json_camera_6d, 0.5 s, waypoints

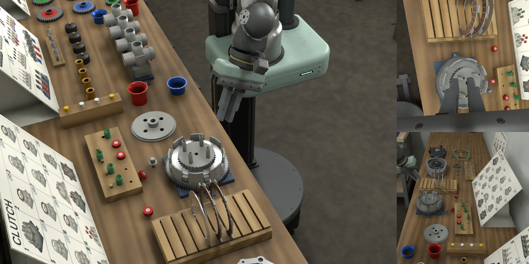R 61 -37 1270, -29 91 31, -88 -12 -47, 12. Base. Camera 1024, -5 -73 -68
{"arm": {"position": [0.061, -0.037, 1.270], "rotation": [0.386, 0.402, -0.830, -0.877, -0.121, -0.466], "gripper": 0.012}, "base": [0.000, 0.000, 0.000]}

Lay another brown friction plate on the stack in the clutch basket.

{"arm": {"position": [0.031, -0.005, 1.198], "rotation": [0.332, 0.319, -0.888, -0.940, 0.190, -0.284], "gripper": 0.014}, "base": [0.000, 0.000, 0.000]}
